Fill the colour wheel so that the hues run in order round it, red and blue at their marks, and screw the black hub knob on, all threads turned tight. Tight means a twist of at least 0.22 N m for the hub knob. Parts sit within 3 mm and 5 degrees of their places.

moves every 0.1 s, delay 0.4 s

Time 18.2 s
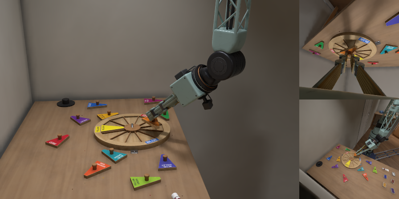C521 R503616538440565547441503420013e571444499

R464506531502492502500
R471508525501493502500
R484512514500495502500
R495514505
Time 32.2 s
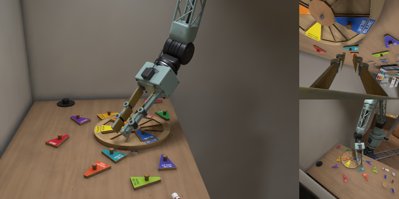C521 R479618513444563447568499427034e562453547

hold
hold
R500507500500500501500
R500513500
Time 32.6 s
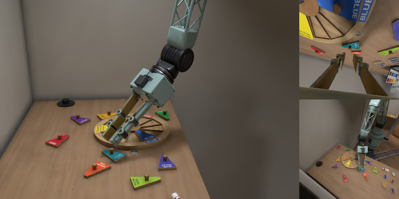C521 R472622504438565455558499419034e559455537

R499517500500501501500
R500514500
R501511500
R500506500
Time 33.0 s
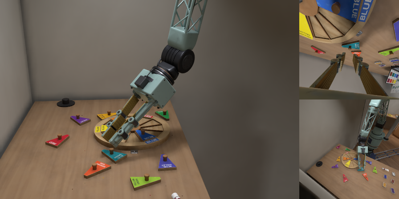C521 R472623504437564456558500419034e558455537

R500502500
hold
R500500500500500500466
hold
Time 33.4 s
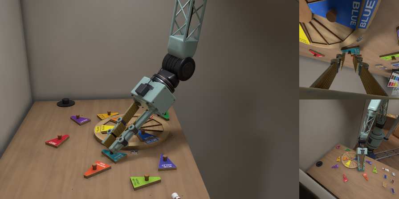C521 R472628504437564456557501418034e554460538

hold
hold
hold
hold
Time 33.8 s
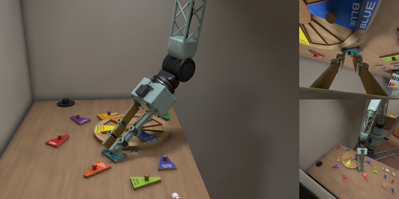C521 R472629504436564456557501418033e554461538

hold
hold
R500493500
R500485501
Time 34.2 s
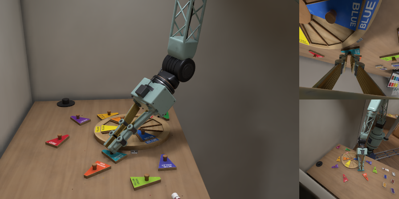C521 R472629504436564456557501418013e554461538

R502477502500505499500
R504474505499511498500
R509478511499516498500
R511484518499519499500
R514491522499520499500
R515495524499520498500
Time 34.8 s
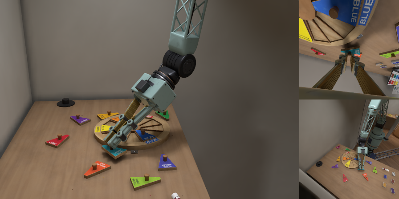C521 R472624504436563457555500417013e557456537

R515498524499521498500
R515500524499521498500
R515502524499521499500
R515502525499521499500
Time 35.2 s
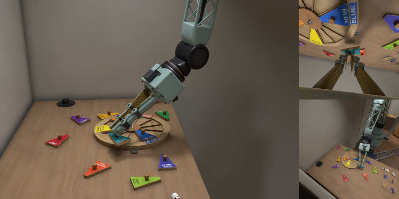C521 R476617511428564472533496406013e565448532

R515505524499521499500
R513508522500520499500
R509513514500514499500
R503516506501508499500
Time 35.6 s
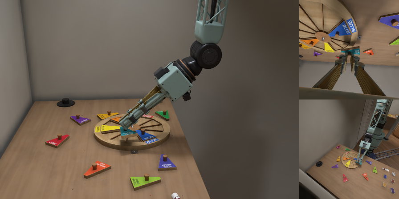C521 R483616521425565490506492401013e568445528

R500511501
hold
R501500500
hold
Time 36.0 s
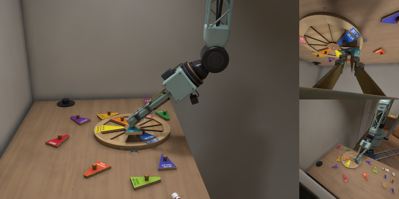C521 R488619529425566507482489402013e566446523

hold
hold
R499503500
R499507501500501500500
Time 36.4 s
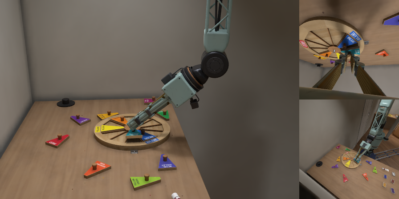C521 R488622529425566510479490403013e564448521

R499508501
R500507501
R500504502
R500503503
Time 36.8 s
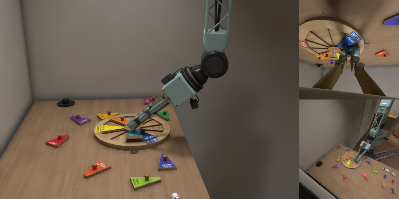C521 R488622529426566510479490403013e563449521

R500501503502500500500
R500502501504500500500
R500503499506500501500
R500503498506500501500
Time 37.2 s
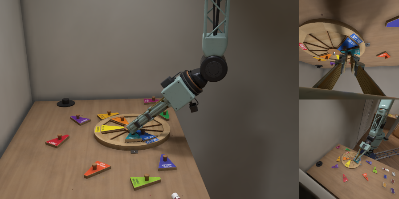C521 R488625530426566510478490403013e561452521

R500503498505500500500
R500502499503500500500
hold
R500501500
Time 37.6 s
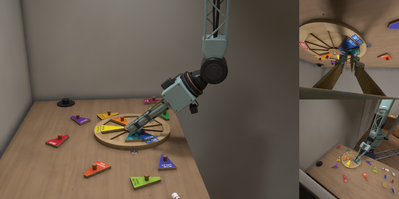C521 R488626530425565514478495403013e559453519

hold
hold
R500501500500500500510
hold
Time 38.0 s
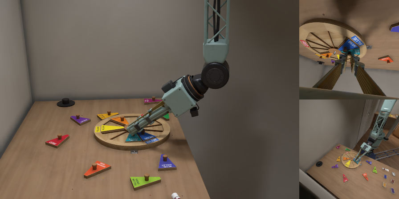C521 R488626529425563517478501402013e558455515

hold
hold
hold
hold
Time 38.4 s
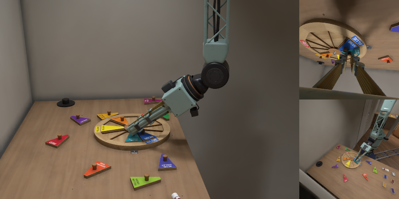C521 R488626529425563517478501402013e558455515

R500496500
R500491500
R503485496500501499511
R509482487499503499500
R516482476499505499500
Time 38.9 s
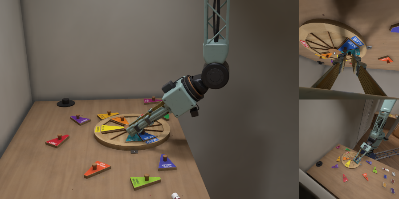C521 R488627529425563517478501402023e558455515

R523489466500506498500
R526495460501507498500
R529498458500508498500
R529500458500508498500
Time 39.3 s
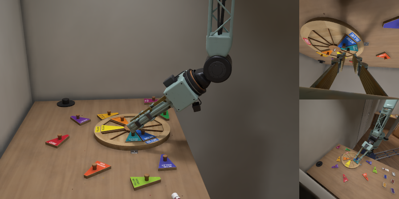C521 R490621527425564518477500403031e563449513

R529502459500508498500
R527504461500507498500
R524505466500506498500
R518508474500505498500
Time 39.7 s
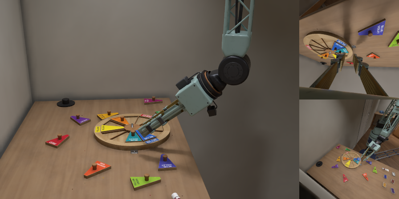C521 R500618512428566524468500405034e571445494

R511510483500504499500
R506509492
hold
hold
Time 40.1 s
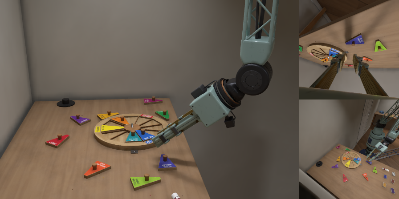C521 R512619494432567531458500409034e578445475

R500500500
hold
R499504500
R499510500500500499500
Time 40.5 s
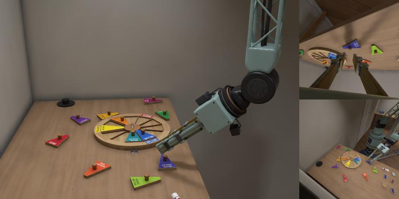C521 R514622491434567533456500410034e579447468

R499515500
R499515500
R500513500
R500509500
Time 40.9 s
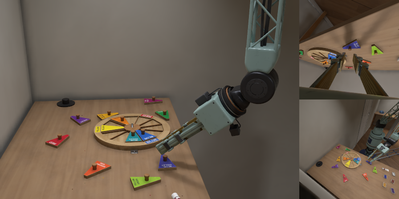C521 R514622491434567533456500410034e578448468

R501504500
hold
hold
R500500500499500500466
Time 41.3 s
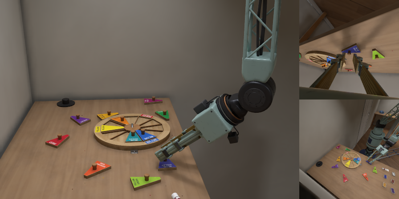C521 R514629491434568533456500410034e574453466

hold
hold
hold
hold
hold
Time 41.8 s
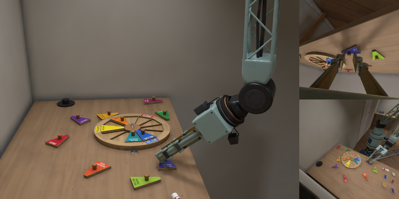C521 R514629491434568533456500410034e573454465

hold
hold
R500494500
R500487501500499500500
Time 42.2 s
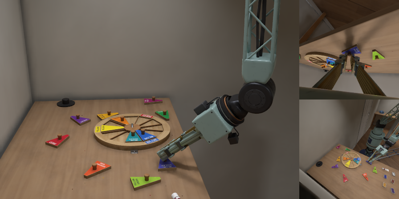C521 R514629491434568532456500410013e573454466

R499478504500496499500
R496474507499492499500
R491477515498488500500
R487484523498485500500
R483490527498484500500
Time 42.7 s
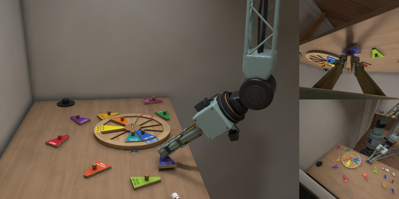C521 R514626491434568532457500410013e575451467

R483494527497484500500
R483496527497485500500
R485498527497485500500
R487499527498485499500
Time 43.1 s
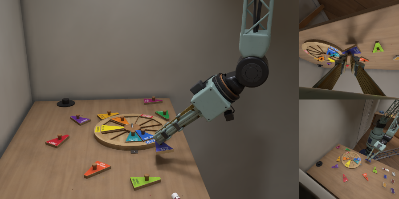C521 R510617498430569519473500404013e578442482

R490500528498484499500
R493500528497484499500
R497500529497484499500
R501501530497484499500
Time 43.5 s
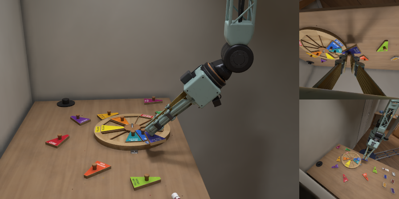C521 R503616509428570503493497400013e575439506

R503501531498483499500
R504501531498483499500
R504502530498484498500
R503505530498484498500
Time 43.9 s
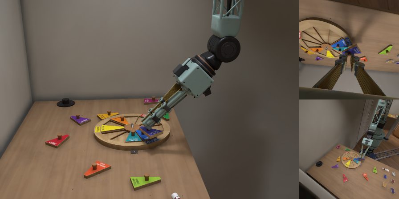C521 R501616519430571488513496401013e575439528

R500508529498483498500
R499512523498487499500
R500514511499494499500
R500511502
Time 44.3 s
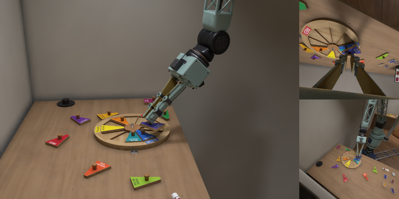C521 R502616533437571469537493408013e577439550

R500505499
hold
hold
hold
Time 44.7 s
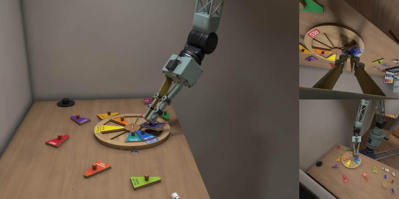C521 R503621541444572458551490415013e576445565

hold
R499500500
hold
hold
R500501501
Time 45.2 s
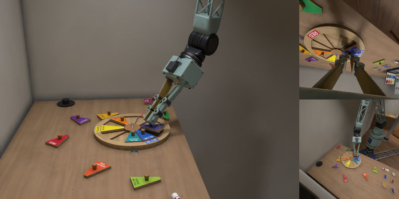C521 R503622541443572460550491414013e575446565

R499504501
R499507500500499500500
R499508500
R499507500
R498504501
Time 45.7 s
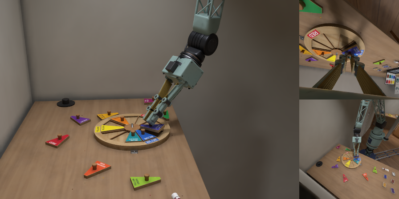C521 R502622541443572460550491414013e575446565

R497502501
R498501501501500502500
R499502500502500504500
R500502500502501506500
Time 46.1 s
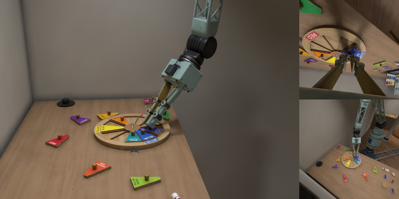C521 R502625541444572459551491415013e572449566

R501503500502500506500
R501503500502499504500
R501503500501499502500
hold
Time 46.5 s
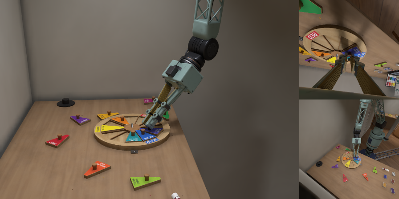C521 R502625541441570461551495414013e571450566

hold
R499501500501500500510
hold
hold
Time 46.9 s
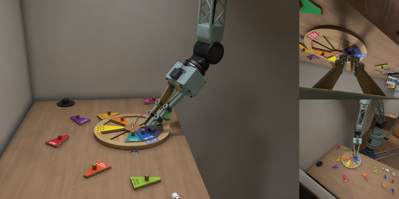C521 R502626541437568462551500414013e569452567

hold
R501498500
R500493500
R500486498
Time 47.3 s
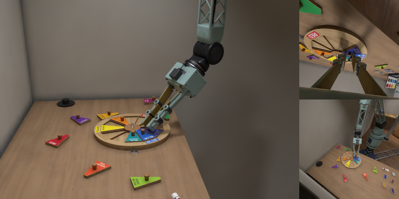C521 R502627541437568462551500414023e569452567

R500482487499504500500
R500482473499507500511
R499487460500509501500
R499493454500510501500
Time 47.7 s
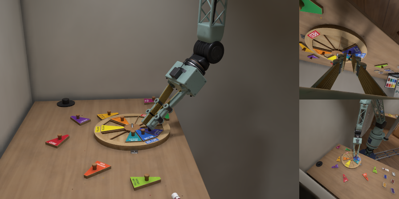C521 R502625541437568463551500414023e570451567

R499497453500511501500
R500499454500510501500
R500500455500510501500
R499501457500509501500
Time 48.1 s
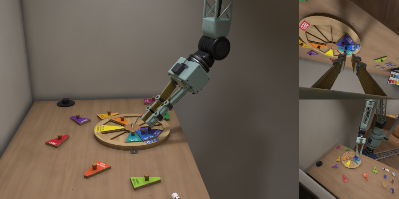C521 R502618531434567467544500410023e572445554

R500500457500509501500
R500500458500509501500
R499500457501510501500
R499500457501510501500
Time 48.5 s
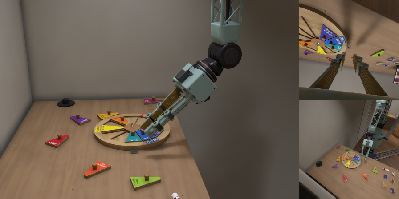C521 R501618510429567478529499404034e569444531

R499500457500509501500
R499501457500509501500
R499502458501509501500
R499504457501510501500
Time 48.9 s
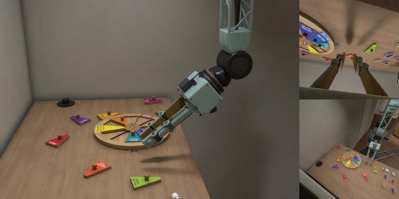C521 R500618492426566488515500401034e569444506

R500507464500509501500
R500510475500506501500
R500508487500503501500
R499505495500501500500
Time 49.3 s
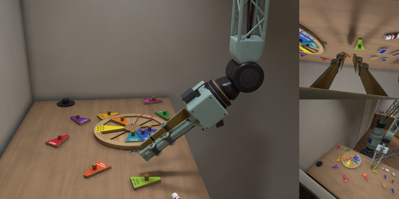C521 R500618476424565496504500400034e574446483

hold
hold
hold
R500506500
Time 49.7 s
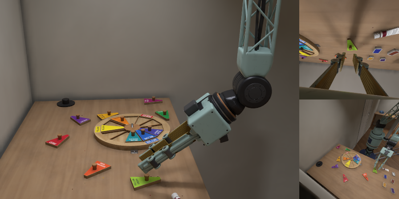C521 R500622465423564504494500400034e576450468

R500513500
R500517500501500500500
R500514500
R501510500
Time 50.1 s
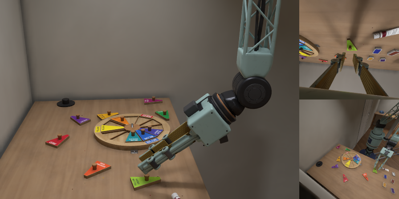C521 R500622465424564504494500400034e576450467

R500506500
hold
hold
R500500500500500500466
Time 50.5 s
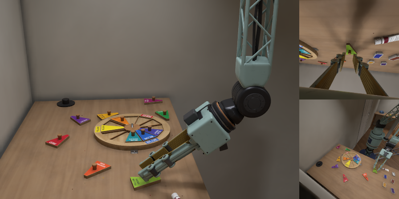C521 R500628465424564505494501400034e571456465

hold
hold
hold
hold
